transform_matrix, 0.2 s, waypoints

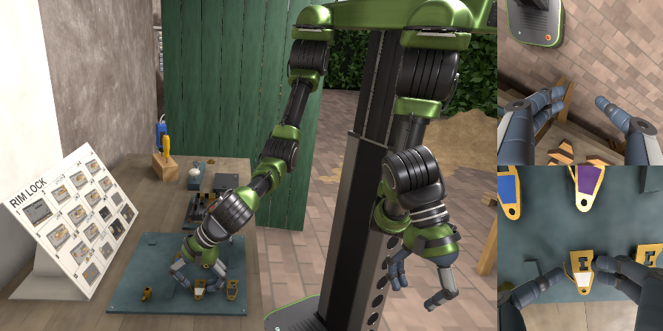R 617 105 7, 3 -1 -100, -89 46 -3, 41, tips 0 -30 129, 12 29 130, -12 28 131. L 325 469 182, 0 0 -100, -5 100 0, 43, tips 0 31 145, 12 -29 146, -12 -30 146. Base. Camera 859 735 616, -47 -80 -37, -87 48 6
right matrix: -0.457 -0.889 0.029 0.617 -0.889 0.457 -0.011 0.105 -0.004 -0.031 -1.000 0.007; gripper: 0.041; thumb: 0.000 -0.030 0.129; index: 0.012 0.029 0.130; middle: -0.012 0.028 0.131
left matrix: -0.999 -0.052 0.001 0.325 -0.052 0.999 -0.004 0.469 -0.001 -0.004 -1.000 0.182; gripper: 0.043; thumb: 0.000 0.031 0.145; index: 0.012 -0.029 0.146; middle: -0.012 -0.030 0.146
base: 0.000 0.000 0.000

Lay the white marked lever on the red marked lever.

right matrix: -0.457 -0.889 0.029 0.617 -0.889 0.457 -0.011 0.105 -0.003 -0.031 -1.000 0.007; gripper: 0.032; thumb: 0.000 -0.025 0.129; index: 0.012 0.024 0.130; middle: -0.012 0.024 0.131
left matrix: -0.999 -0.052 0.001 0.325 -0.052 0.999 -0.003 0.469 -0.001 -0.003 -1.000 0.182; middle: -0.012 -0.029 0.146
